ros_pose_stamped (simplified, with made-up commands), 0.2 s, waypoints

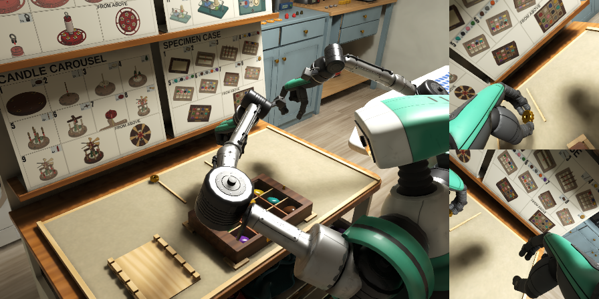R 585 -200 186, 1 1 -100, 100 1 1, 38, tips 15 20 124, 24 73 125, 7 73 125, -10 40 66, -22 40 59. L 628 16 116, 0 -1 -100, -99 17 0, 20, tips 15 -29 124, 23 -64 125, 6 -63 125, -10 -40 60, -21 -40 54. Base. Camera -51 763 709, 60 -62 -50, -72 -70 1
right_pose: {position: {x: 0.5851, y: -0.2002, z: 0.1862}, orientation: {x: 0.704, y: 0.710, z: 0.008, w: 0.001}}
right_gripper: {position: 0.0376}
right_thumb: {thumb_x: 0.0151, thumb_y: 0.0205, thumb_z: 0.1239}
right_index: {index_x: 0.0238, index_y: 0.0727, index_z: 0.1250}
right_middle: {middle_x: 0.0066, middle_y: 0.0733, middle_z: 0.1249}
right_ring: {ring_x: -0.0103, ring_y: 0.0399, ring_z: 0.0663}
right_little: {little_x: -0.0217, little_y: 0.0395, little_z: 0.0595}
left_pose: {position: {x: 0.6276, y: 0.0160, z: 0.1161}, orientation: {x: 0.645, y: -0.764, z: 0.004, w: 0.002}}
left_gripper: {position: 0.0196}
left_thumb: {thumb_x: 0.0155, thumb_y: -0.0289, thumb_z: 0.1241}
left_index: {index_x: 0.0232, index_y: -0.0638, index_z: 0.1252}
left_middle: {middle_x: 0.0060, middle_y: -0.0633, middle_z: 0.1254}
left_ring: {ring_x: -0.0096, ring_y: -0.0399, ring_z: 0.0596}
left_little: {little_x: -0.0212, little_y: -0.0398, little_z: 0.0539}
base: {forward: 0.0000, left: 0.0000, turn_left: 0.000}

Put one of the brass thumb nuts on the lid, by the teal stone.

right_pose: {position: {x: 0.5850, y: -0.2005, z: 0.1849}, orientation: {x: 0.704, y: 0.710, z: 0.007, w: 0.001}}
right_gripper: {position: 0.0374}
right_thumb: {thumb_x: 0.0153, thumb_y: 0.0205, thumb_z: 0.1239}
right_index: {index_x: 0.0238, index_y: 0.0735, index_z: 0.1250}
right_middle: {middle_x: 0.0060, middle_y: 0.0735, middle_z: 0.1245}
right_ring: {ring_x: -0.0103, ring_y: 0.0399, ring_z: 0.0664}
right_little: {little_x: -0.0210, little_y: 0.0396, little_z: 0.0589}
left_pose: {position: {x: 0.5722, y: 0.0073, z: 0.1136}, orientation: {x: 0.648, y: -0.761, z: 0.000, w: 0.004}}
left_gripper: {position: 0.0049}
left_thumb: {thumb_x: 0.0165, thumb_y: -0.0407, thumb_z: 0.1213}
left_index: {index_x: 0.0224, index_y: -0.0590, index_z: 0.1240}
left_middle: {middle_x: 0.0060, middle_y: -0.0562, middle_z: 0.1233}
left_ring: {ring_x: -0.0096, ring_y: -0.0409, ring_z: 0.0575}
left_little: {little_x: -0.0211, little_y: -0.0408, little_z: 0.0526}
base: {forward: -0.0001, left: 0.0000, turn_left: 0.000}
